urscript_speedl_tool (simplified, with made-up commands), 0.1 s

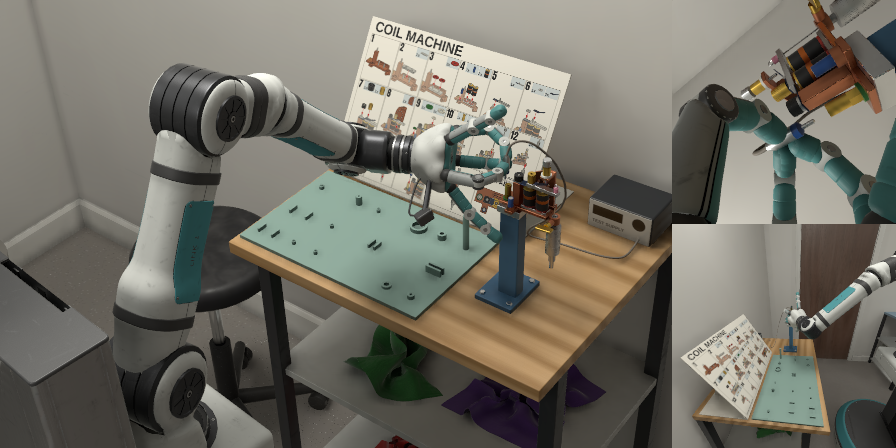R 204 917 1380, 96 0 -26, 26 0 96, 7, tips 0 -11 131, 111 -36 130, 6 10 132, -6 10 132, -112 -37 130. Base. Camera 1162, -4 59 81, 100 6 0

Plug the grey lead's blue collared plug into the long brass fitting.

speedl(in_tool([0.022, 0.000, 0.008, 0.00, 0.00, 0.00]), a=5)
rq_move(255)
set_thumb([0.000, 0.000, 0.000])
set_index([0.000, 0.000, 0.000])
set_middle([0.000, 0.000, 0.000])
set_ring([0.000, 0.000, 0.000])
set_little([0.000, 0.000, 0.000])
set_base([0.000, 0.000, 0.00])
